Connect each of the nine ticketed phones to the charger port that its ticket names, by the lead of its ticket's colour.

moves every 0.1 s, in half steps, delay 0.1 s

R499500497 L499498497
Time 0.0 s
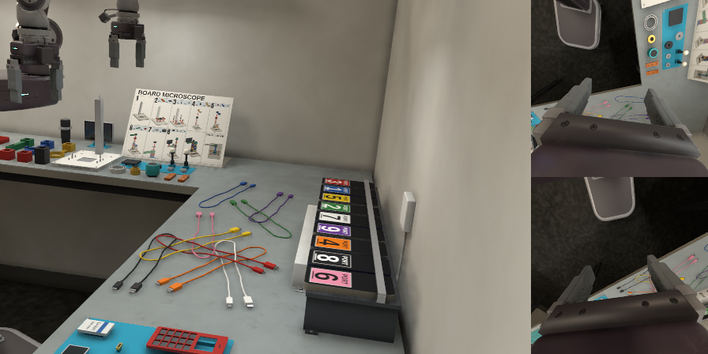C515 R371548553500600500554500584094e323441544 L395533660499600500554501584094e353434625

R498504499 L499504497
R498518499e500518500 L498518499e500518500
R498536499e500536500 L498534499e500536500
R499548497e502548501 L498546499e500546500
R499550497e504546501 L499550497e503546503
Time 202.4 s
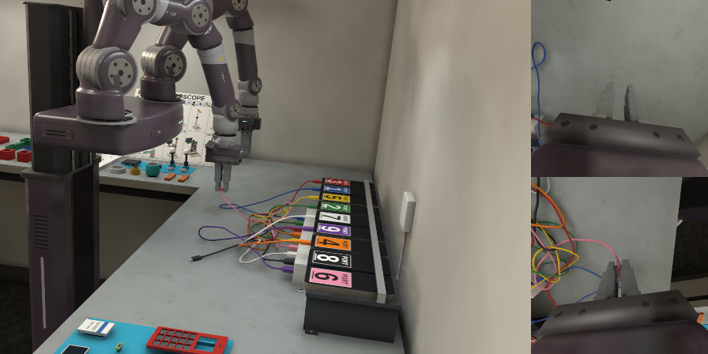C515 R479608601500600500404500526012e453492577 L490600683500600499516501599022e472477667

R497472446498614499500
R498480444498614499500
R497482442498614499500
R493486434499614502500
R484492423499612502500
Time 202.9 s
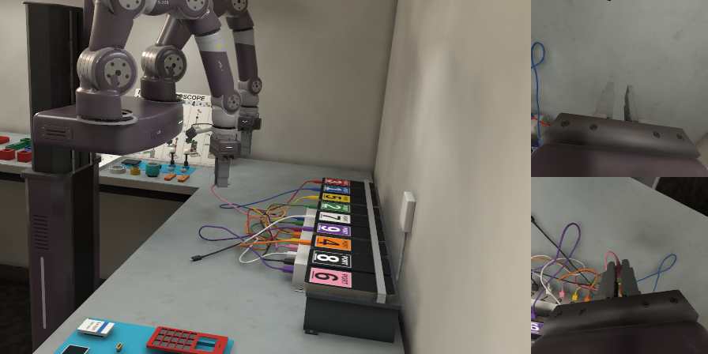C515 R478601586500600501482499598012e452482565 L491600683500600499516501599022e472477667

R471500406498610499500
R458510388498606499500
R448518374498594499500e490496435
R448520368497580501500e492502430
R454516374497558501500
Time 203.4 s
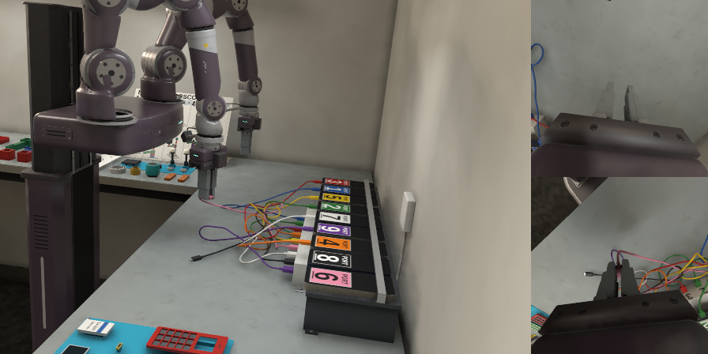C515 R469604557500600501565499576012e450480550 L490600683500600499516501599022e471478667

R465510385497536501500
R475506399497518501500
R486502411498506499500
R494500420498498499500
R507500424498492499500e510502451
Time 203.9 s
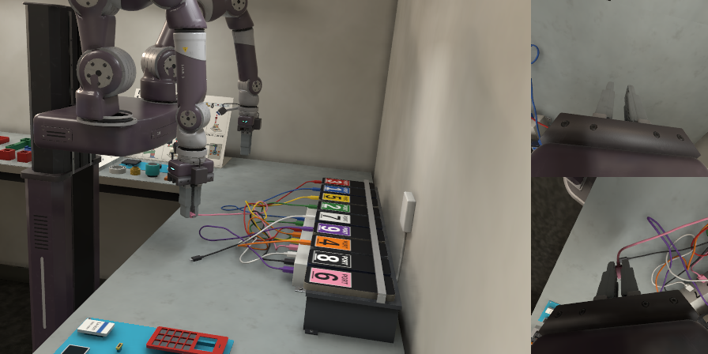C515 R465605532501600501578499563012e449480533 L491600683500600499516501599022e471478667

R516502427497488501500
R528502431497486501500
R534502438500482500500
R541502442500480500500
R546502446498480499500
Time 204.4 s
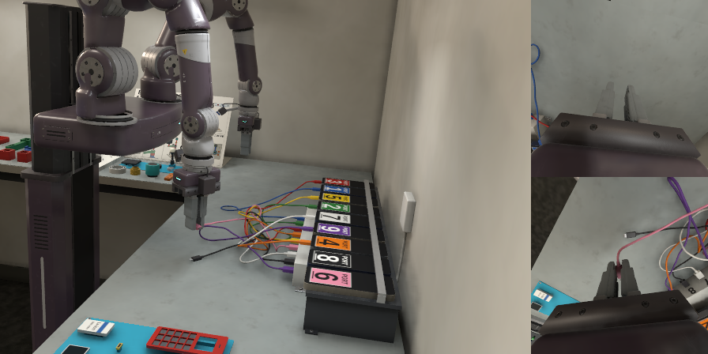C515 R472606516500600501569499572012e453482523 L491600683500600499516501599022e471478667

R547502448498480499500
R551500450498480499500
R552500448498480499500
R549500449498480499500
R548500451501480498500
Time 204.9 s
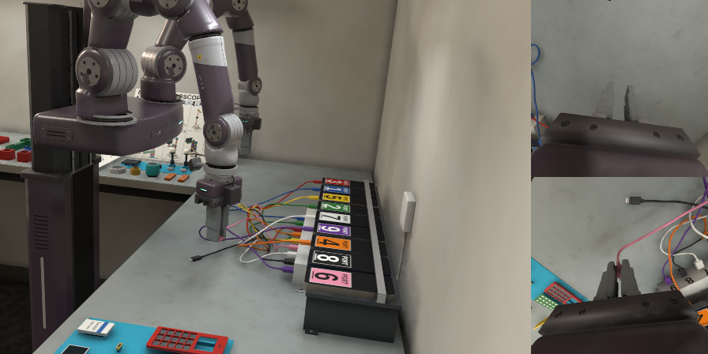C515 R485607503499600501556500583012e459486516 L491600683500600499516501599022e471477667

R549500449501480498500 L498498499
R549500449498480499500
R548500451498480499500
R548500451499480497500
R548502451499480497500
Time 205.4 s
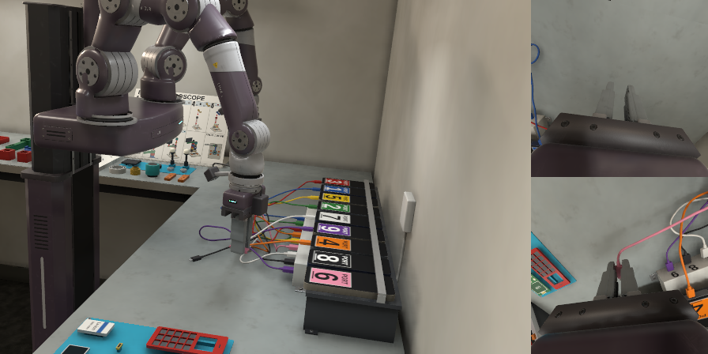C515 R499607490499600501540499592012e465492509 L491600683500600499516501599022e471478667

R549502449498480499500
R549500449498480499500
R549500449499480497500
R550502452499480497500
R550504454499482497500
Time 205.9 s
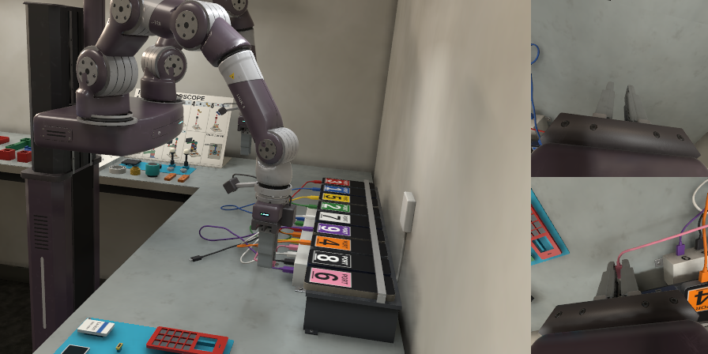C515 R512608478500600501523499597012e471501503 L491600683500600499516501599022e471477667

R547504461499486497500
R539506473499492497500
R524506485499496497500
hold
R501498498
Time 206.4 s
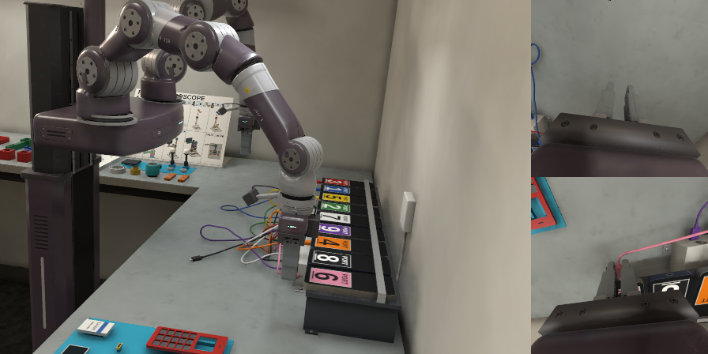C515 R521609472501600501516499599012e475508500 L491600683500600499516501599022e471477667

hold
hold
hold
hold
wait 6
L515498486500500500506
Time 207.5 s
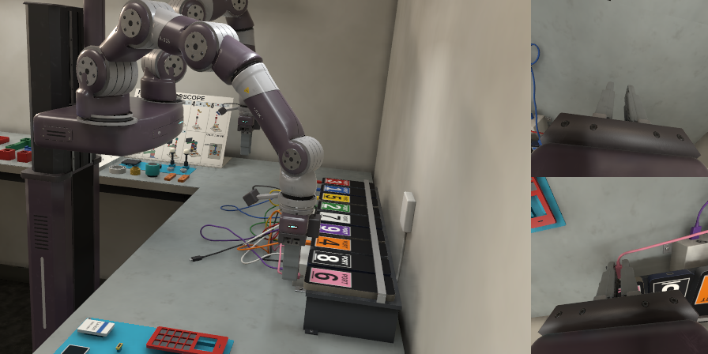C515 R521609472501600501516499599012e475508500 L491600683500600499516501599022e471477667

L538498471
L563496452
R498500499 L581496437
L591496425
L596494423
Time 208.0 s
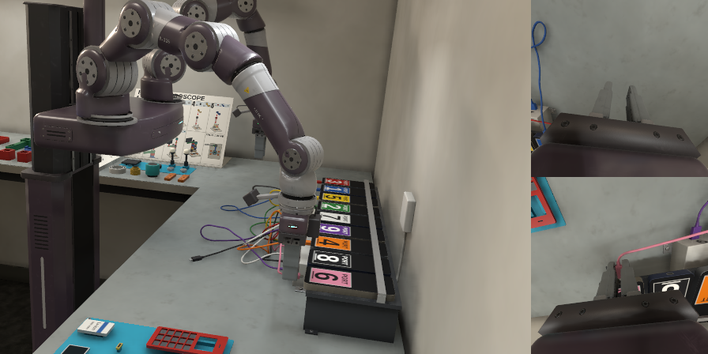C515 R521609472501600500516499599012e475508500 L508600671499600500516500599028e481479657

L599494422
L598496424
L598496424
L595496425
L587496432
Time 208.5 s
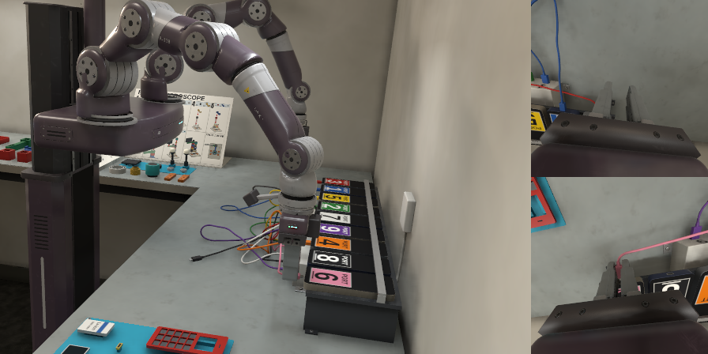C515 R521609472501600500516499599012e475508501 L534599652499600501516500599028e493486643

L572496444
L552496461499498497500
L532496473
L515498486
hold
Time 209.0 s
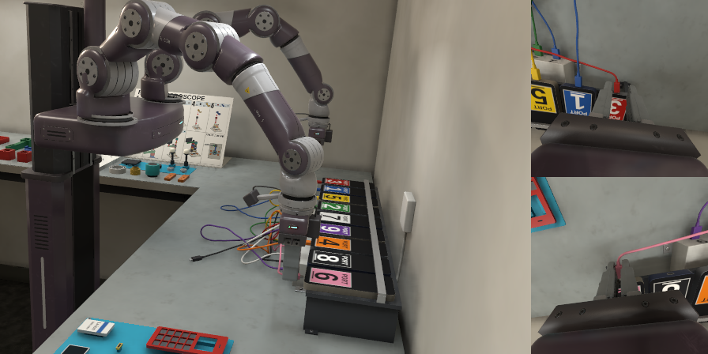C515 R521609472501600501516499599012e475508500 L546599643499600501515500599028e498491638

L500498500
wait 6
L497498501
L497498503
hold
hold
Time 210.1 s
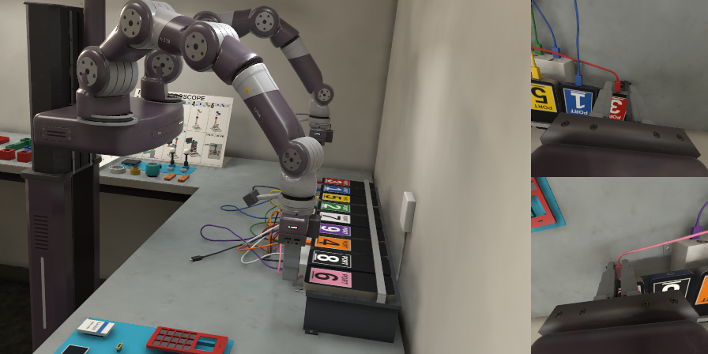C515 R521609472501600501516499599012e475508500 L546599643500600500515500599028e498491638

hold
L503512499
L505528498
L504540499
L504542499
L500536500
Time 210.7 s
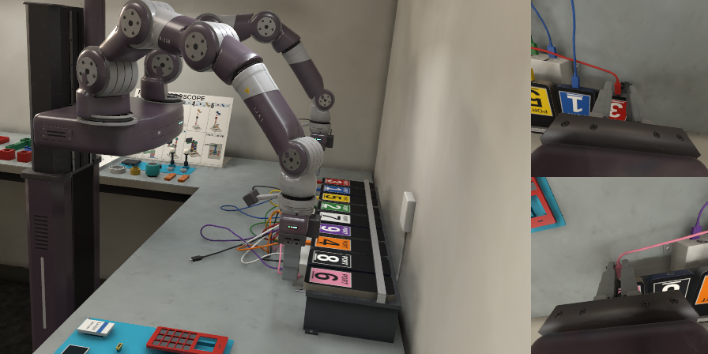C515 R521609472501600501516499599012e475508500 L547605643499600500515500599028e500497638

L500524500
L498512499
hold
hold
L497496501500502500472
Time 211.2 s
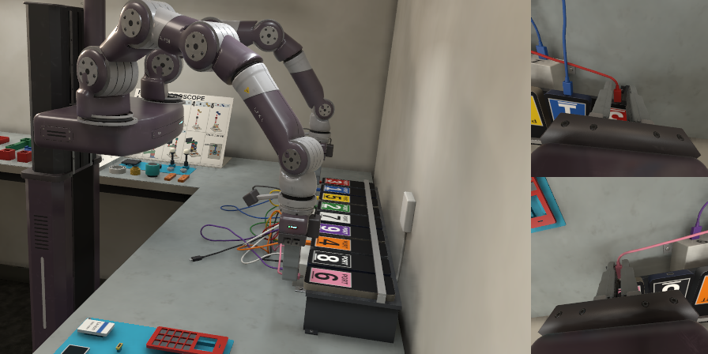C515 R521609472501600501516499599012e475508500 L548610643500600500515500599028e501500638

hold
L501498503
hold
hold
L499498502
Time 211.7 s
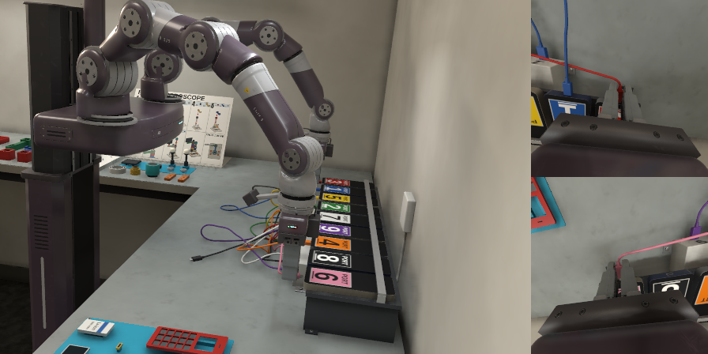C515 R521609472501600501516499599012e475508501 L547610643499600500515500599012e501500638

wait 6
L504498501
L509498499
L513498498
L518498498499500497500
L518498498
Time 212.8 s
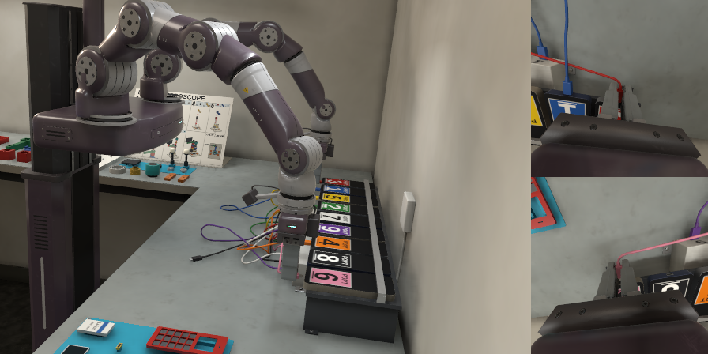C515 R521609472501600501516499599012e475508501 L548610643498600500515500599012e502502638

L520498498
hold
hold
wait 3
R492500491 L513500498
R485500482 L506500500
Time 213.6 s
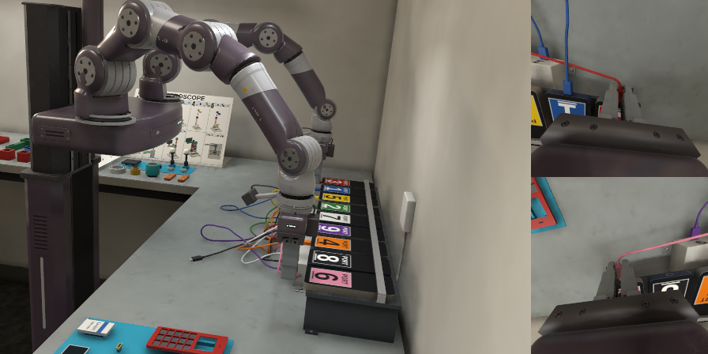C515 R520609472501600501516499599012e475508500 L548610643497600500515501599012e502502638

R482500477
R482500473
R483498471
R485498470
R487498470
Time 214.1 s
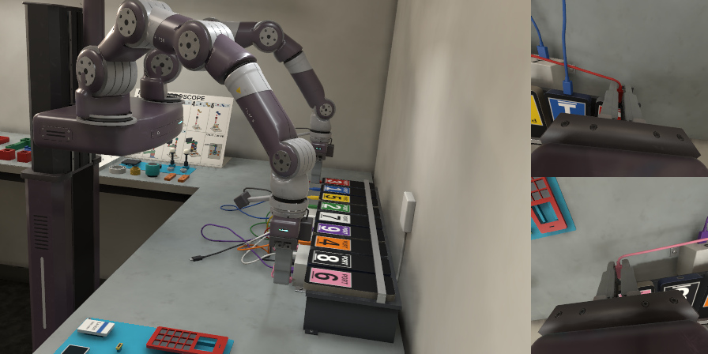C515 R516609466501600501516499599012e472508497 L548610643498600500515501599012e502501638

R488498475
R491498482
hold
hold
hold
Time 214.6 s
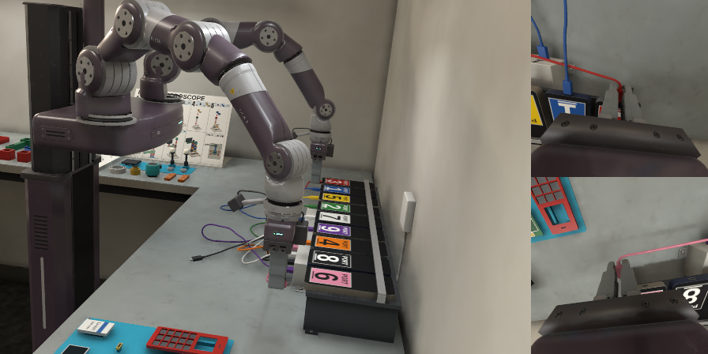C515 R514609463501600501516499599012e471508495 L548610643499600500515501599012e502501638

hold
hold
hold
R504498514
R511498529
R517500542
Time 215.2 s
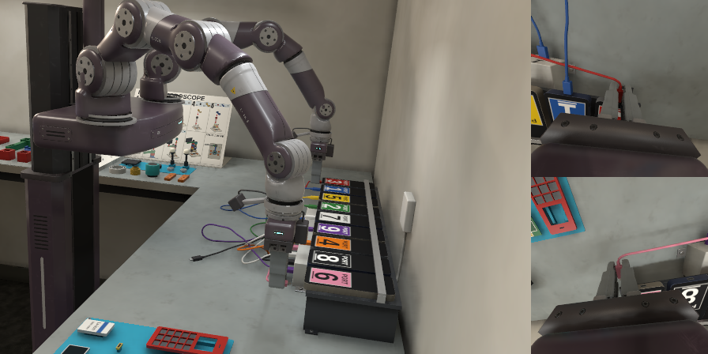C515 R515609465501600500516499599012e472507497 L548610643499600500515500599012e502501638

R522500546
R523500531
R523498514
hold
hold
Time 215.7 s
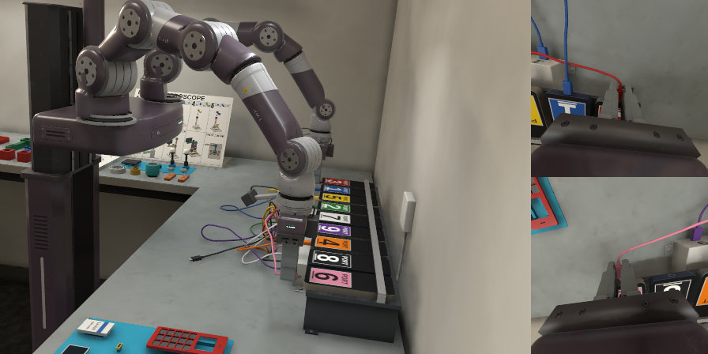C515 R521609472501600500516499599012e475508500 L548610643498600500515501599012e502501638

R500498500
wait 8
R501500503
hold
hold
hold
hold
hold
R504500501
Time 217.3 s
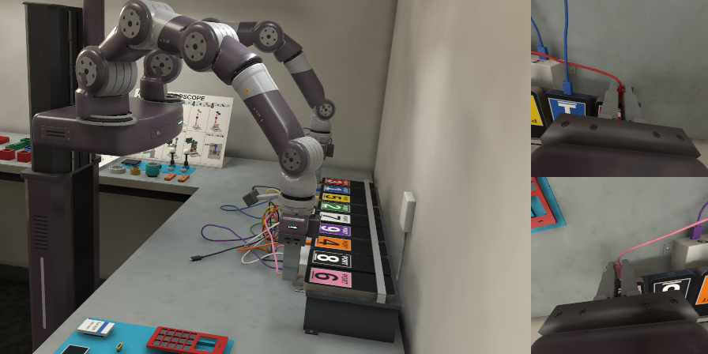C515 R521609472501600500516499599012e475508500 L548610643499600500515501599012e502501638

R506500502
R506498500
R509500499
R511500498
R513500498
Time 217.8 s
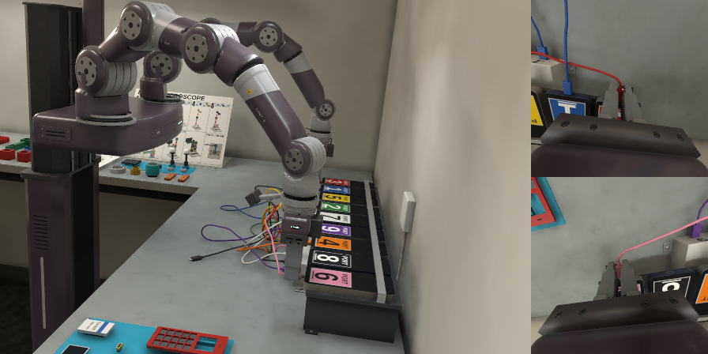C515 R522609472500600501516499599012e476509500 L548610643499600500515501599012e502501638

R518500498
R522500497
hold
hold
hold
